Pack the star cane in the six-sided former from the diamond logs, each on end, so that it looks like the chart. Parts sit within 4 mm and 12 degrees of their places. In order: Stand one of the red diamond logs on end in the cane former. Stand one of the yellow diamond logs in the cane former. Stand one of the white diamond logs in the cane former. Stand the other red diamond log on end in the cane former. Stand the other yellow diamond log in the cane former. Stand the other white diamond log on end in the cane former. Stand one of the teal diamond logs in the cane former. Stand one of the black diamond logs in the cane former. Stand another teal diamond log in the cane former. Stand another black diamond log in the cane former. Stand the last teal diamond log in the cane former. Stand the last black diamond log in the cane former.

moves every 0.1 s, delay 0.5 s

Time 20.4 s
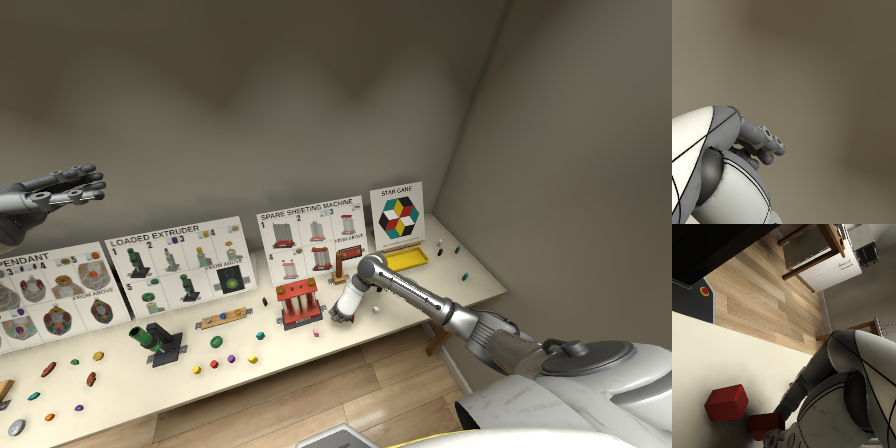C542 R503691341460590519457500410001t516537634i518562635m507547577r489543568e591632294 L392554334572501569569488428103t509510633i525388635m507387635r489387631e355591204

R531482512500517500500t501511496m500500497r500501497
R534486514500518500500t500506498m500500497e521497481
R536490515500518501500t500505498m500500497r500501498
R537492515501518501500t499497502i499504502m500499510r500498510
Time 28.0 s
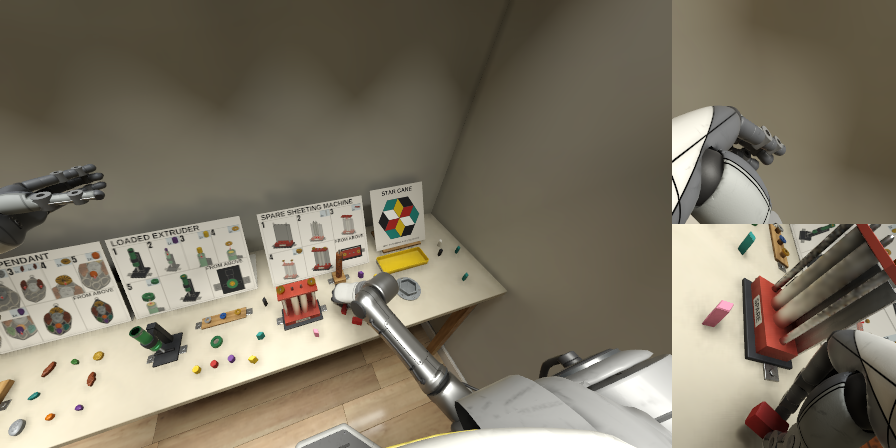C542 R510689348507598521405500532003t516535634i517561636m507548568r489546560e576648259 L392554335572501569569488428103t509510633i525388635m507387635r489387631e355591205

R501503499
hold
hold
hold
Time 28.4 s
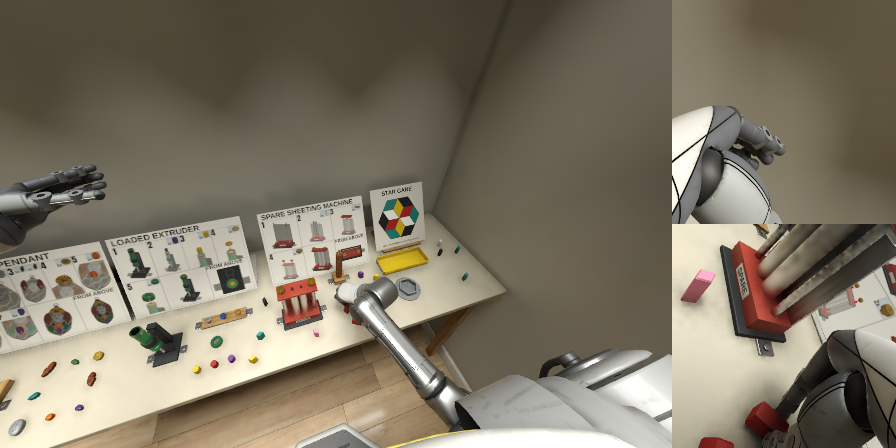C542 R513695351510598520411500546003t516535634i517561636m507548568r489546560e574649257 L392554335572501569569488428103t509510633i525388635m507387635r489387631e355591205

Rt501504499i501496499
Rt500499500i500499500
Ri500501500
hold
Rt500499500i500502500
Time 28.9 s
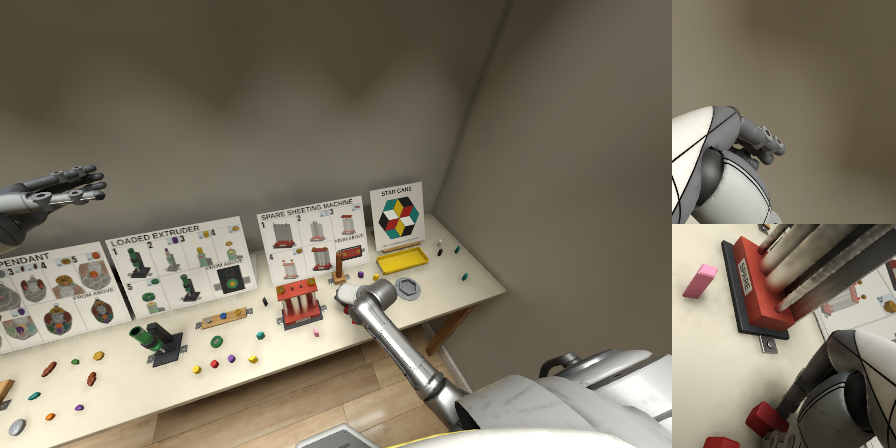C542 R513696351510598520411500546003t516536634i517561636m507548568r489546560e573649257 L392554335572501569569488428103t509510633i525388635m507387635r489387631e355591205

hold
Rt499495500i499506500m500500501r500500501
Rt499491500i499513499m500500502r500498505
Rt499494500i498514499m500499508r500497507
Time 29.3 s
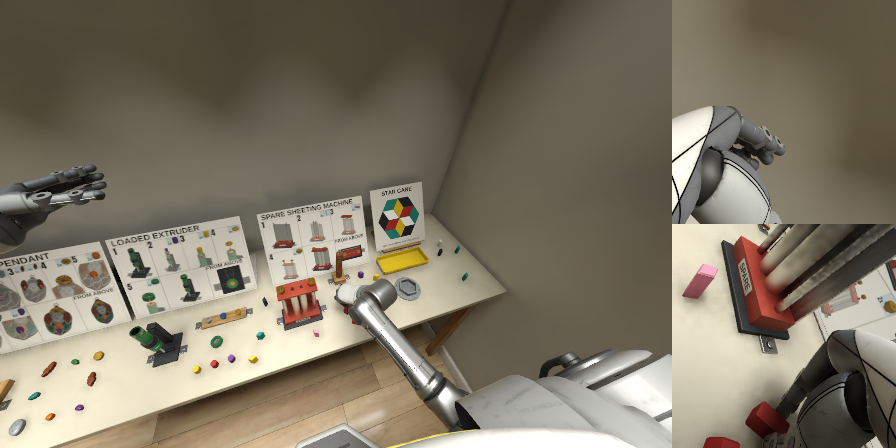C542 R513696351510598520411500546005t516534634i517562636m507548568r489546560e573649257 L392554335572501569569488428103t509510633i525388635m507387635r489387631e355591205

Rt500498500i499511499m500499505r500498507
Rt500502500i499504500m500497505r500499505
Ri500497501m499498504r500500504
Rt500502500m499500505
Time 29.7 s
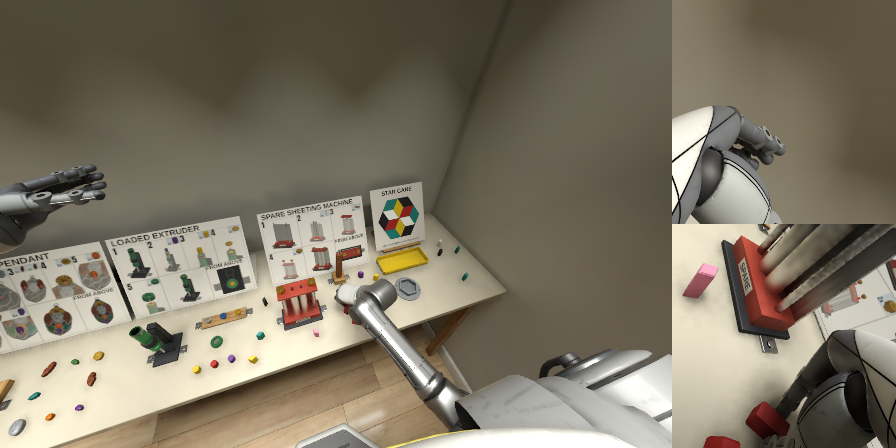C542 R513696351510598520411500546010t515531634i517565635m507548568r489546561e573649257 L392554335572501569569488428103t509510633i525388635m507387635r489387631e355591205

Rt500502500i501496500m500500502
Ri501496500m500501502
Ri501496500
R501499500498500502500i500496500
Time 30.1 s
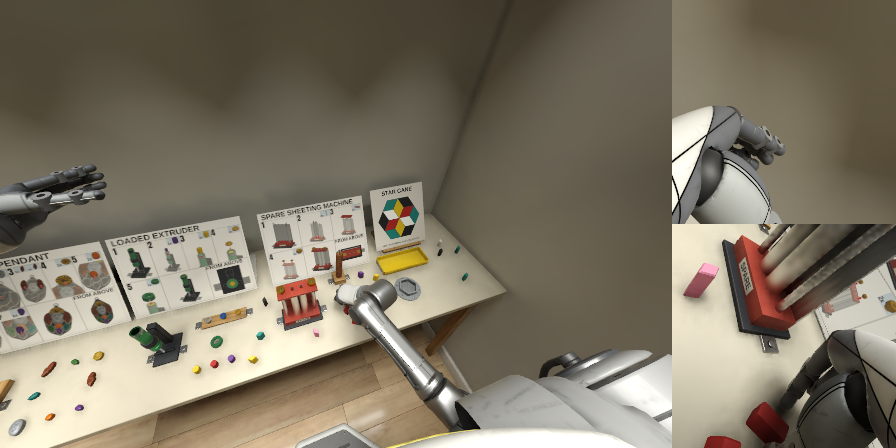C542 R513696351510598519411500546018t515527634i515577635m507546575r489543569e573649256 L392554335572501569569488428103t509510633i525388635m507387635r489387631e355591205

R502499501493500504500m500501501
R503500502489500506500i500499499
R503500503486500507500
R504500503485500508500i500501500
R503500503485500508500t500499500
